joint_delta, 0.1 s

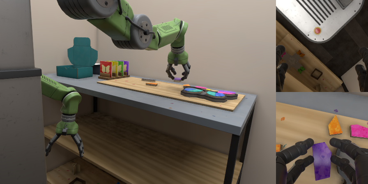R joints 1 -23 79 48 32 -83 98, 622 -169 940, 56 13 -82, 24 -97 1, 27, tips 18 -21 147, 18 21 146, -18 24 148, -18 -24 147. L joints -19 -43 35 65 161 77 131, 176 152 585, -14 0 -99, -70 71 10, 126, tips 18 74 147, 18 -74 147, -18 -74 147, -18 74 147. Torso joints 737. Base. Camera -280 -544 1058, 80 55 -22, 57 -82 5

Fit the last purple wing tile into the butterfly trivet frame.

R591556477459675426265501t500500500i500500500m500492498r500508498 Lt500500500i500500500m500500500r500500500 B500500500
